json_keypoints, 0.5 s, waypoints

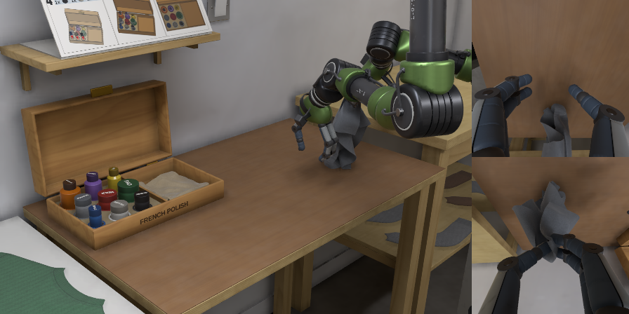R 435 -92 1021, 49 5 -87, -12 99 -1, 0, tips 0 -5 141, 12 8 144, -12 7 144. L 401 105 932, 7 -9 -99, 99 10 6, 57, tips 0 38 146, 12 -36 146, -12 -37 147. Base. Camera -577 1216 1527, 70 -60 -39, -65 -76 1
{"right": {"points": [376.5, -98.7, 1125.2, 436.6, -102.2, 1020.9, 434.2, -82.3, 1020.8], "thumb": [0.0, -4.5, 140.8], "index": [11.5, 7.7, 143.8], "middle": [-11.5, 6.7, 143.8]}, "left": {"points": [392.4, 115.7, 1051.3, 439.4, 109.0, 934.5, 362.9, 101.4, 929.6], "thumb": [0.0, 37.7, 145.6], "index": [11.5, -36.4, 146.4], "middle": [-11.5, -36.6, 146.8]}, "base": [0.0, 0.0, 0.000]}

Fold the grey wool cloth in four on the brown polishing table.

{"right": {"points": [451.0, -88.2, 1068.3, 498.8, -93.9, 957.9, 496.8, -74.0, 957.9], "thumb": [0.0, 14.2, 129.8], "index": [11.5, -9.1, 135.6], "middle": [-11.5, -9.3, 135.8]}, "left": {"points": [392.6, 115.9, 1051.2, 439.9, 109.2, 934.4, 362.7, 101.4, 929.5], "thumb": [0.0, 37.8, 145.6], "index": [11.5, -36.6, 146.5], "middle": [-11.5, -36.4, 146.8]}, "base": [0.0, -0.1, 0.000]}
